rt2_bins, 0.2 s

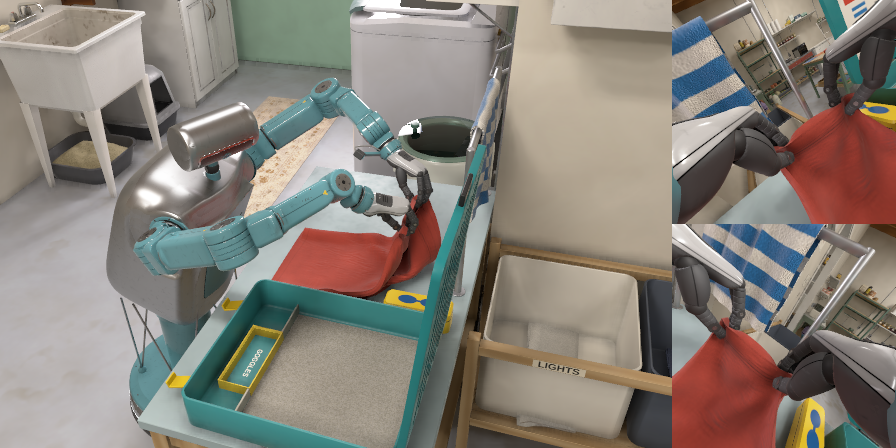R 694 -5 971, 21 29 -94, 95 17 26, 0, tips 15 44 123, 22 56 126, 4 56 125. L 696 118 971, 21 -29 -94, -95 18 -27, 0, tips 15 -46 122, 20 -56 125, 4 -56 124. Base. Camera 984 -1263 1893, -28 77 -57, 95 32 -4

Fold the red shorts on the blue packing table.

0 133 143 116 128 135 128 255 128 128 128 128 128 128 128 128 128 134 143 115 128 136 128 255 128 128 128 128 128 128 128 128 128 128 128 128
